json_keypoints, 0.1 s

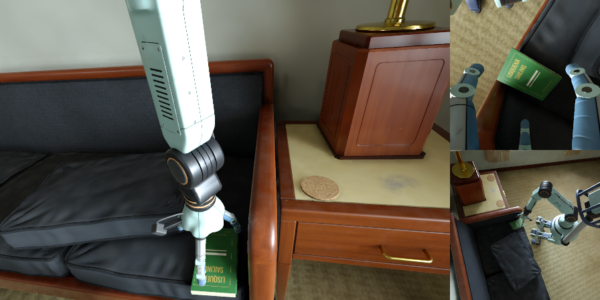R 361 91 512, 2 12 -99, 64 76 10, 142, tips 0 -82 147, 71 41 147, -71 41 147. Camera 228 -232 966, 46 72 -52, 81 -58 -8
{"arm": {"points": [358.2, 77.2, 631.0, 309.5, 29.1, 503.4, 412.6, 153.1, 520.4], "thumb": [0.0, -81.9, 146.7], "index": [70.8, 40.8, 146.7], "middle": [-70.8, 40.8, 146.7]}}

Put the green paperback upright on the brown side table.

{"arm": {"points": [359.3, 77.5, 632.0, 310.7, 29.3, 504.4, 413.6, 153.4, 521.3], "thumb": [0.0, -81.8, 146.7], "index": [70.7, 40.7, 146.8], "middle": [-70.7, 40.7, 146.8]}}
